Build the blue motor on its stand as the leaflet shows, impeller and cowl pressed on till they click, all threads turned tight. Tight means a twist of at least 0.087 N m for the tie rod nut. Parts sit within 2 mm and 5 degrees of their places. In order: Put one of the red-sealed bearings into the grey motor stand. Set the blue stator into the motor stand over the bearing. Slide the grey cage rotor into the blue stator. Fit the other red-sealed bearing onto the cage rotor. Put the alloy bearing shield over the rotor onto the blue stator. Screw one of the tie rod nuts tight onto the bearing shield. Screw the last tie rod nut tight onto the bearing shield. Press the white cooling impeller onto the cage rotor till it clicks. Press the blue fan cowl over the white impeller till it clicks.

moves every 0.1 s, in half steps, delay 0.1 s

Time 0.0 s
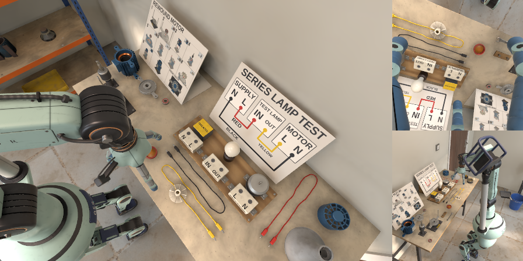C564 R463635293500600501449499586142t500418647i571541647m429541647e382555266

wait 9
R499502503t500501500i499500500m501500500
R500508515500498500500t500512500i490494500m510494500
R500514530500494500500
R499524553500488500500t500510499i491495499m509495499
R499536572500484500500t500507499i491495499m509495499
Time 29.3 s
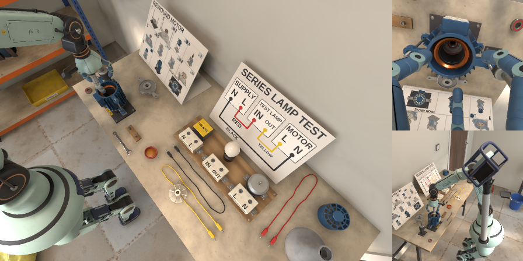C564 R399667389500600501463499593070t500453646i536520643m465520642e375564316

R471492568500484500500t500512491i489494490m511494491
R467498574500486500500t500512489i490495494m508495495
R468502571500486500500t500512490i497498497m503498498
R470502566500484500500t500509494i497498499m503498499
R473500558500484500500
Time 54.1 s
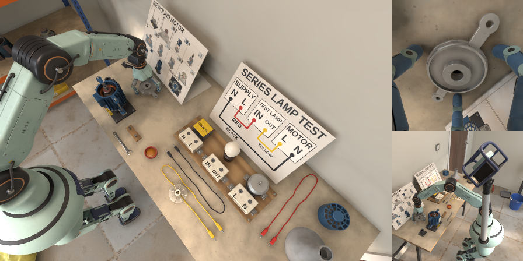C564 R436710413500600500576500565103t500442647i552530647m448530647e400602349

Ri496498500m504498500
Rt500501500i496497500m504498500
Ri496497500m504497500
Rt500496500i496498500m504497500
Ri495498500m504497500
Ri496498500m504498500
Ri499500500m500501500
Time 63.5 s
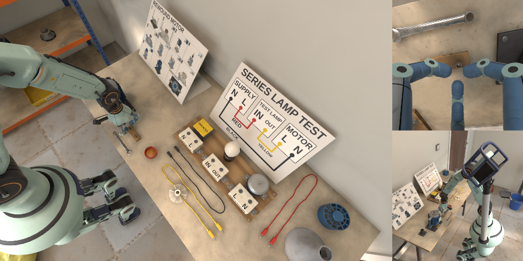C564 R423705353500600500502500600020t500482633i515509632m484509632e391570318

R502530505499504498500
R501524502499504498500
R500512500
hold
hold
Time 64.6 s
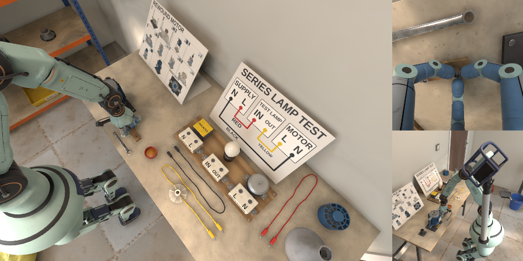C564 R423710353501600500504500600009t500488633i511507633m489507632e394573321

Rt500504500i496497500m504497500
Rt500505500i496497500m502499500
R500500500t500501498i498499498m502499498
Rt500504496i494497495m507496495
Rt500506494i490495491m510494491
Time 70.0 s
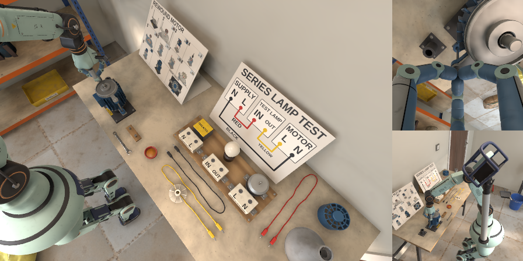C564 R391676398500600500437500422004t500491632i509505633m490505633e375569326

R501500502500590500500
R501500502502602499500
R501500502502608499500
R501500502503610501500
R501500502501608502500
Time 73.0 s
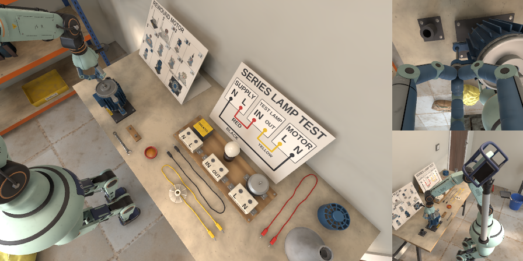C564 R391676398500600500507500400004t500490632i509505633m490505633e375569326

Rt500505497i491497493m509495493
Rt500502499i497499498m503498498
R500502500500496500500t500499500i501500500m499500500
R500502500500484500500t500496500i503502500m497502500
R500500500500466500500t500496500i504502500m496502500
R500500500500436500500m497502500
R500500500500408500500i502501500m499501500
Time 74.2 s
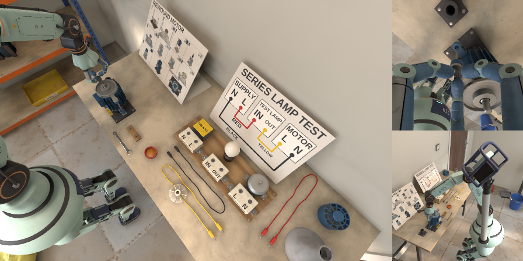C564 R391676398500600500595500469013t500485633i513507633m487507633e375569326

R500500500500394500500
R500500500500396500500
R500500500498396501500
R500500500497394499500
R500500500500392500500
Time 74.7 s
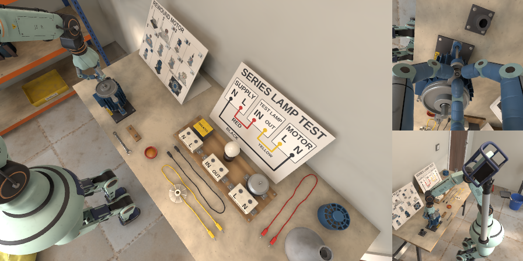C564 R391676398500600500571500571013t500485633i513507633m487507633e375569326

R500500500500392500500
R502500499500394500500
R500500500498394501500
R500500500497394499500
R500500500499392498500
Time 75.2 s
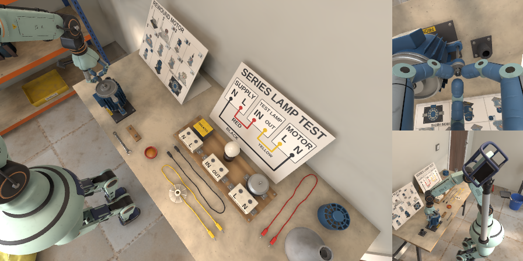C564 R391676398500600500486500599013t500485633i513507633m487507633e375569326

R500500500500394500500
R500500500500392500500
R500500500500400500500
R500500500500438500500
hold
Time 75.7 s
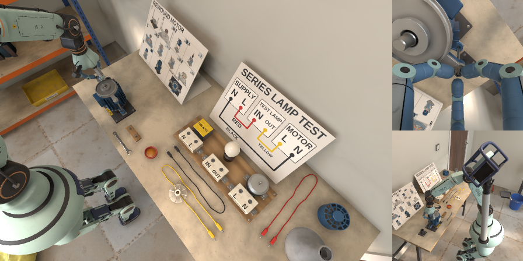C564 R391676398500600501412500547013t500485633i513507633m487507633e375568325

hold
R500500500500500500500
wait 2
Rt500505500i496498500m505498500
R500500500500504500500
R500500500500516500500t500505500i496498500m505497500
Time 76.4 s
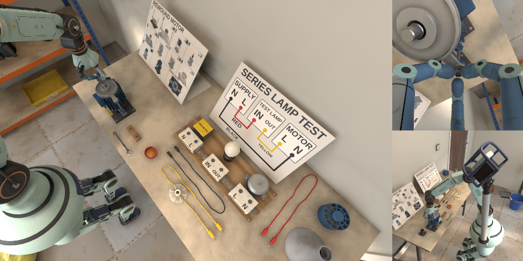C564 R391676398500600501410500545007t500489633i510506633m490506633e375568325

R500500500500532500500t500505500i495497500m505497500
R500500500500562500500t500505500i500500499m500499500
R500502500500590500500t500503497i495497496m505497496
R500504500500604500500t500503496m505496495
R498502501500608500500i494496495m506496494
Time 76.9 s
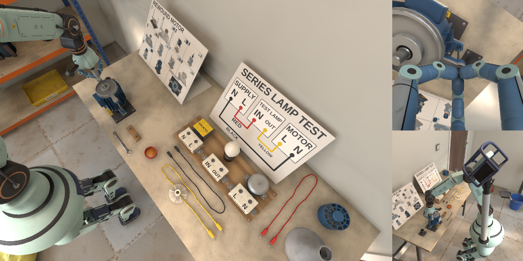C564 R391676398500600501456500590004t500491633i510505633m491505633e375568325

R500502500500606500500t500504496i493497495
R500502500501606502500t500505496i493497495m508497494
R501502502503606501500t500506496i492496495m508496494
R501500502502606499500
R501500502500606500500t500507495i490496494m510496493
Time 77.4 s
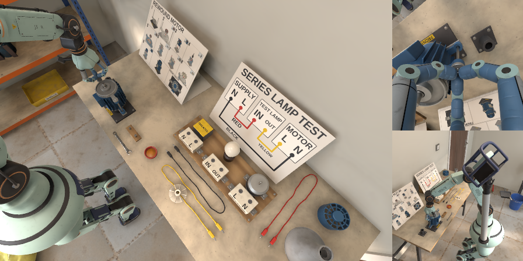C564 R391676398500600501553499585004t500490633i510505633m491505633e375568325

R501502502500608500500
R501502502500608500500t500508494i489495492m511495492
R503502501502608499500m512495491
R503502501502608499500t500509493i488494491m513494490
R503502501500604500500
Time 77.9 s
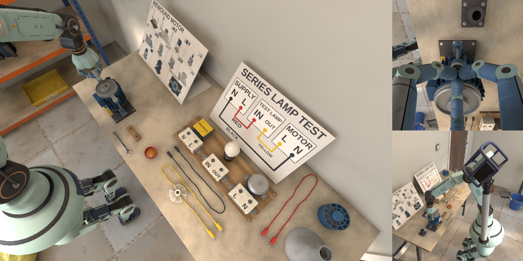C564 R391676398501600500600499499004t500490633i510505633m491505633e375569326

R503502501501606502500
R503502501502608499500
R503502501502606499500
R503502501500606500500
R503502501500608500500
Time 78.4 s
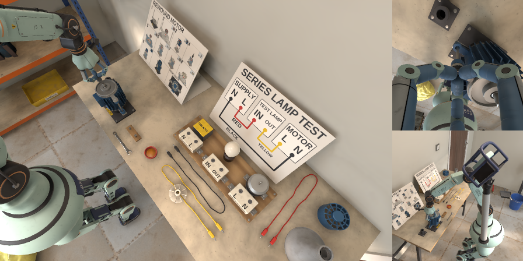C564 R391676398500600500552500415004t500490633i510505633m491505633e375569326

R502502499500600500500
R502502499502562499500
R502502499500522500500
hold
hold
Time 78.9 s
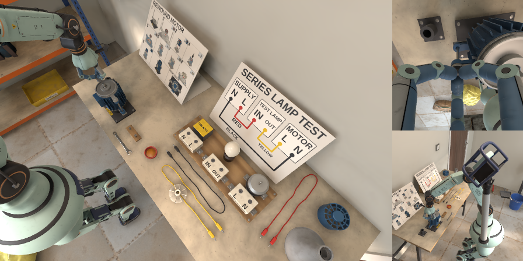C564 R391676398500600500506500400004t500490633i510505633m491505633e375569326

Rt500505497i493497496m507497496
R502502499500494500500t500499500i499500500m501500500
R502502499500482500500t500498500i502501500m498501500
R502502499500468500500t500496500i504502500m496502500
R502500499500438500500t500496500
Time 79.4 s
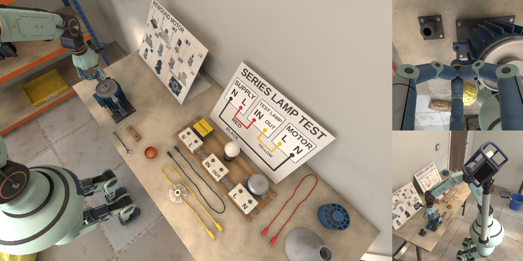C564 R391677398500600500524500403010t500487633i512506633m489506633e375569326

R500500500500408500500i502501500
R500500500500394500500m499501500
R500500500500392500500
R500500500500392500500
R500500500500394500500
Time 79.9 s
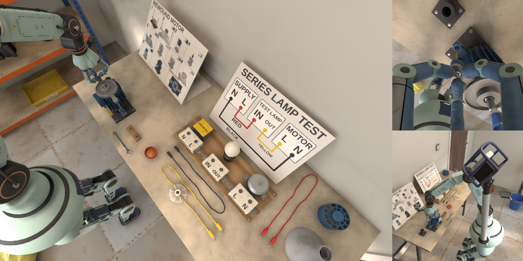C564 R391676398500600501594500467013t500486632i513507633m487507633e375569326

R500500500499394498500
R500500500499392498500
R500500500498394501500
R500500500498394501500
R500500500500392500500
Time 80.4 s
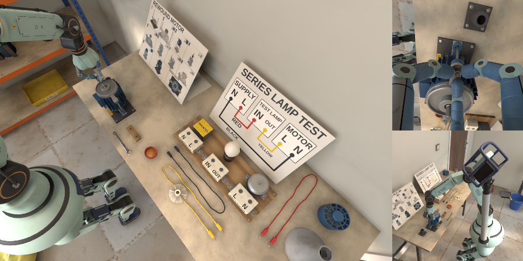C564 R391676398500600500584500554013t500486632i513507633m487507633e375569326

R500500500500392500500
R500500500498394501500
R500500500497394499500
R500500500499396498500
R500500500500396500500
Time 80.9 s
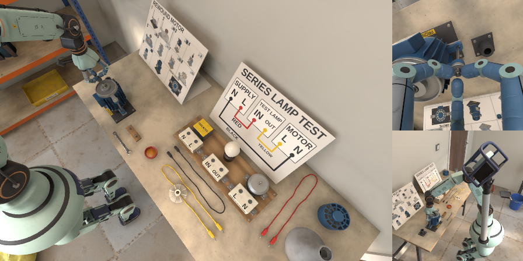C564 R391676398501600501498499600013t500486632i513507633m487507633e375569326

R500500500498394501500
R500500500498394501500
R500500500500394500500
R500500500500400500500
R500500500500436500500
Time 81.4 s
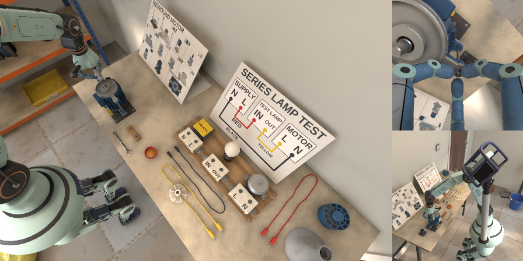C564 R391676398500600501415500553013t500486633i513507633m487507633e375569326

hold
hold
hold
Rt500505500i495498500m505498500
R500500500500504500500
R500500500500516500500t500505500i495498500m505498500
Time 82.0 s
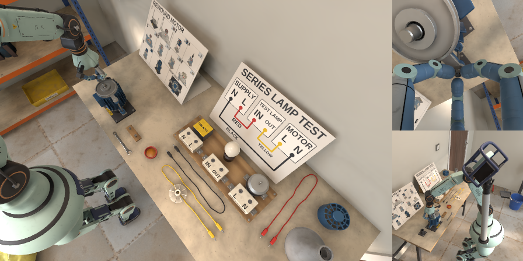C564 R391676398500600501411500545006t500489633i510505633m490506633e375569326

R500500500500532500500t500505500i498499500m505497500
R500502500500562500500t500501499i497499498m503498498
R500502500500592500500t500503497i494497495m505496495
R500504500500604500500
R500502500500606500500
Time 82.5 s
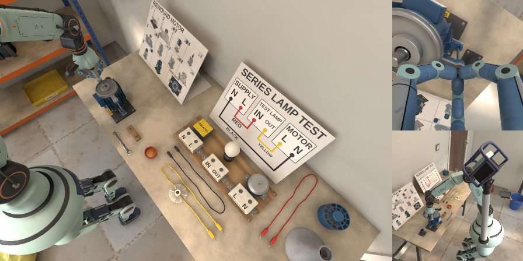C564 R391676398500600500457500590004t500490633i509505633m491505633e375569326

R500502500500608500500t500504497m506497496
R500502500500608500500i493496495m506496495
R500502500502606499500
R500502500502606499500t500506496i492495494m508496494
R500502500503606501500
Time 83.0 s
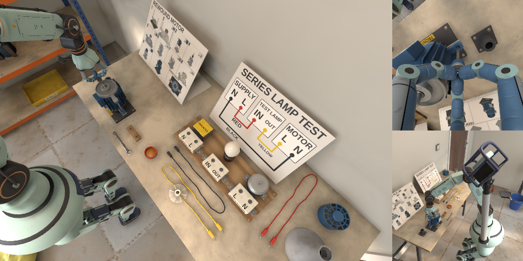C564 R391676398501600500554499584004t500490632i509505633m491505633e375569326

R501502502501606502500t500507495i491495493m509495493
R503502501500606500500i490494492m510495492
R503502501500608500500
R501502502502608499500t500508494i489494491m511494491
R503502501502606499500t500509494i488493491m512494491
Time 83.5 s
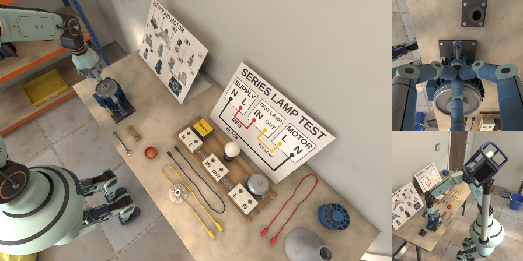C564 R391676398500600500600500498004t500490632i509505633m491505633e375569326

R503502501502606499500t500509493i487493490m513493490
R503502501500606500500
R503502501500606500500
R503502501502608499500
R503502501502608499500
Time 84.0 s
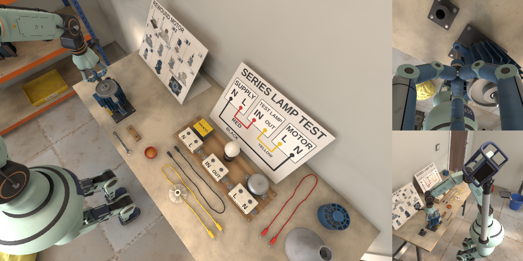C564 R391677398500600500552500414004t500490632i509505633m491505633e375569326

R503502501500600500500
R503502501500560500500
R502502499500522500500
hold
hold
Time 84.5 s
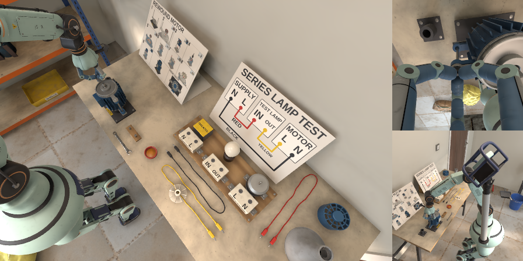C564 R391677398500600500505500400004t500490632i509505633m491505633e375569326

R500500500500500500500
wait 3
R502500499500498500500t500508495i489494492m511495492
R502502499500494500500t500503498i495497497m505498497
R502502499500484500500t500499500i501500500m499500500
R502502499500468500500t500497500i503501500m498501500
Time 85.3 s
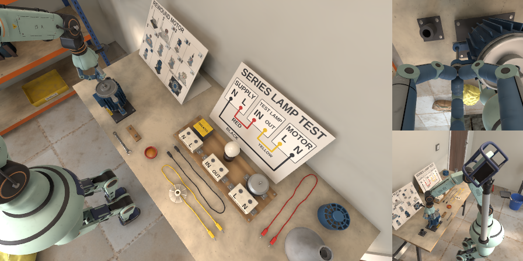C564 R391676398500600500509500400004t500490633i509505633m491505633e375569326

R503502501500434500500t500496500i504502500m497502500
R501500502500404500500m497502500
R500500500500392500500m498502500
R500500500500388500500
R500500500500386500500
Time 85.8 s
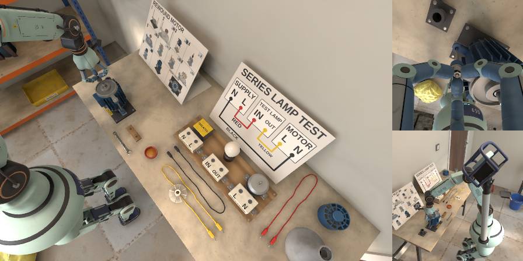C564 R391677398500600501575500434013t500486632i513507633m488507633e375569326

R500500500500386500500
R500500500498390501500
R500500500498390501500
R500500500500390500500
R500500500500386500500
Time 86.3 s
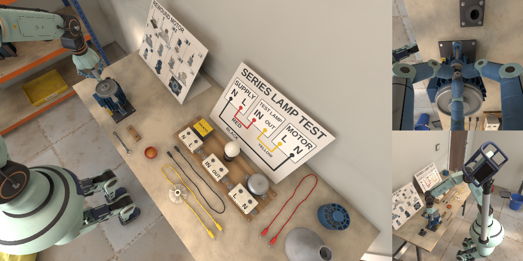C564 R391677398500600501590500544013t500486632i513507633m487507633e375569326

R500500500499386498500
R500500500499390498500
R500500500498390501500
R500500500498390501500
R500500500500388500500
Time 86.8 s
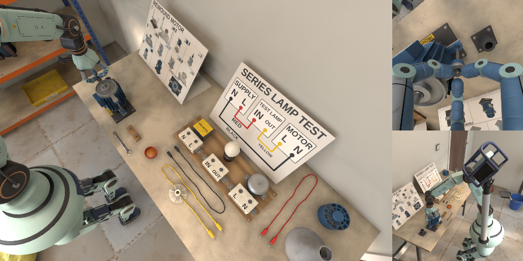C564 R391677398500600500515500599013t500486632i513507633m487507633e375569326

R500500500500388500500
R500500500500388500500
R500500500499390498500
R500500500499388498500
R500500500497388499500
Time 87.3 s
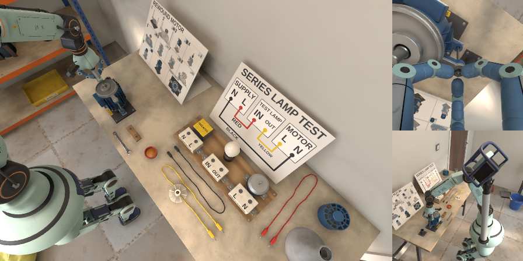C564 R391677398500600501421500561013t500486632i513507633m487507633e375569326

R500500500498388501500
R500500500500388500500
R500500500500390500500
R499500498500396500500
R500500500500436500500
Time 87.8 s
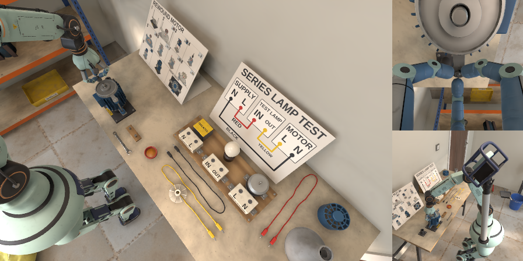C564 R391677398500600501412500453013t500486632i513507633m487507633e375569326

hold
hold
R500500500500500500500
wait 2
Rt500505500i495498500m504498500
R500500500500504500500
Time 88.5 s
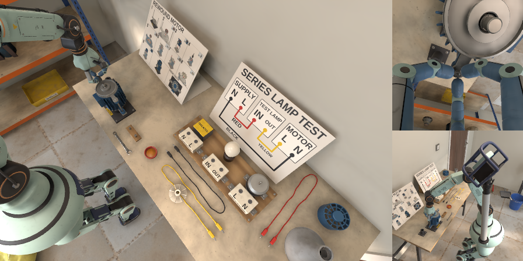C564 R391677398500600501417500445011t500487633i512506633m488507633e375569326

R500500500500516500500t500505500i495498500m505497500
R500500500500532500500t500505500i495497500m505497500
R500502500500564500500t500500499i498499499m501499499
R500504500500596500500t500503497i494497495m505497495
R500504500500610500500
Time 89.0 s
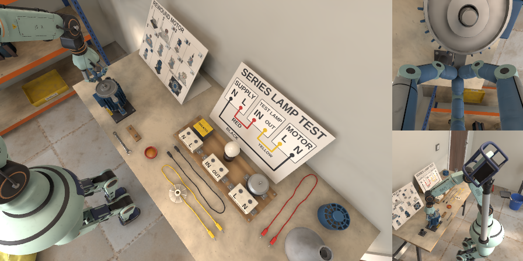C564 R391677398500600501400500500005t500490633i509505633m491505633e375569326

R500502500500612500500
R500502500500612500500m506497496
R501502502500610500500t500504497i494496495
R501502502500610500500t500505497i493496495m507496495
R501502502502612499500
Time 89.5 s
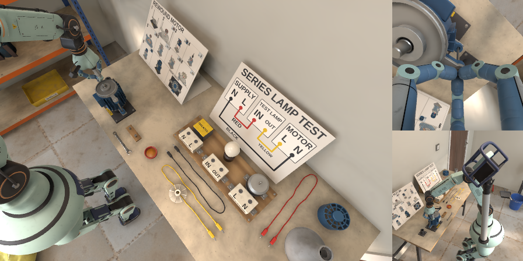C564 R391677398500600500442500582005t500490632i509505633m490505633e375569326

R501502502503612501500t500506496i492495494m509496494
R503502501503610501500i491495493m509495493
R503502501500612500500
R503502501500612500500t500507495i490494492m511494492
R503502501501610502500t500508494i489493491
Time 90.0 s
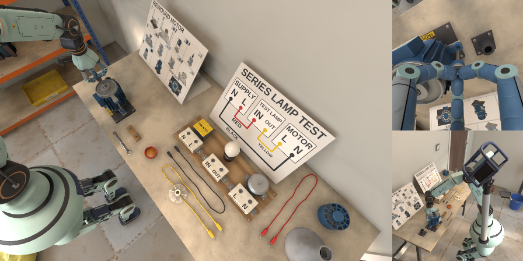C564 R391677398501600500544500590004t500490632i509505633m491505633e375569326

R503502501503612501500t500509494i488493491m512494491
R503502501502612499500
R502502499500612500500t500509493i488493490m513494490
R502502499500612500500
R502502499500612500500
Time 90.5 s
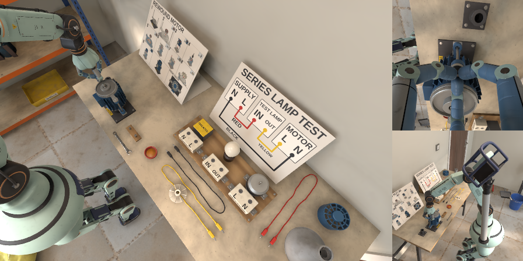C564 R391677398500600500600500495004t500490632i509505633m491505633e375569326

R502502499502610499500
R502502499502612499500
R502502499501612502500
R502502499501612502500
R502502499500612500500
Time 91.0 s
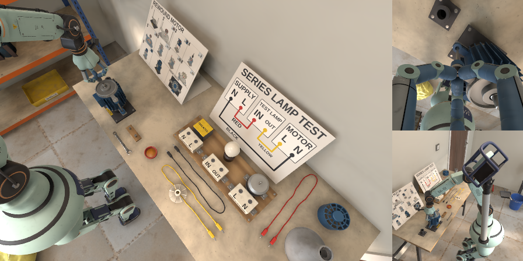C564 R391677398500600501553501415004t500490632i509505633m491505633e375569326

R502502499500604500500
R502502499500564500500
R502502499500522500500
hold
hold
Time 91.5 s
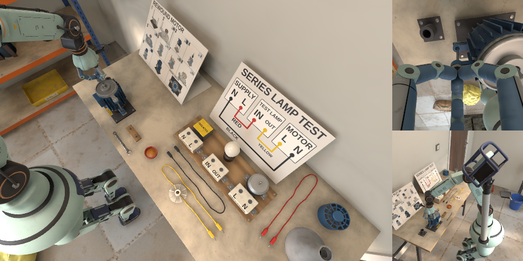C564 R391677398500600501506501400004t500490632i509505633m491505633e375569326

Rt500507495i491494493m510495493
R500502500499494498500t500503499i497498498m504498498
R500502500499484498500t500499500i501501500m499501500
R502502499500468500500t500496500i503502500m497502500
R502502499500436500500i504502500m496502500
R500500500500408500500t500497500
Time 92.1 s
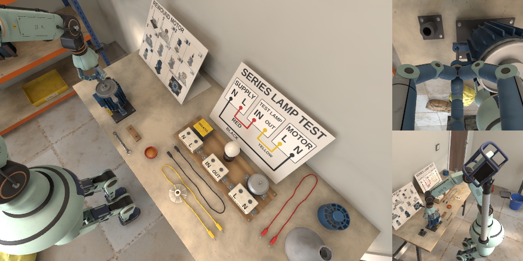C564 R391677398500600500524500403008t500488632i510506633m489506633e375569326

R498500501500396500500i502501500m499501500
R500500500500392500500
R500500500498394501500
R500500500498394501500
R500500500500392500500
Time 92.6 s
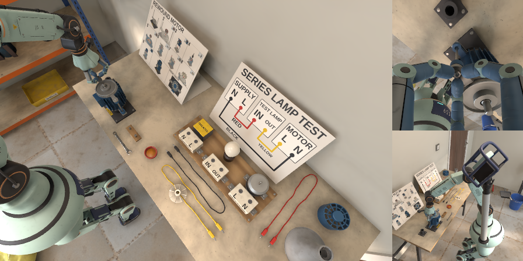C564 R391677398500600500594500467013t500486632i513507633m487507633e375569326

R500500500500394500500
R500500500500394500500
R500500500500392500500
R500500500500392500500
R500500500497394499500
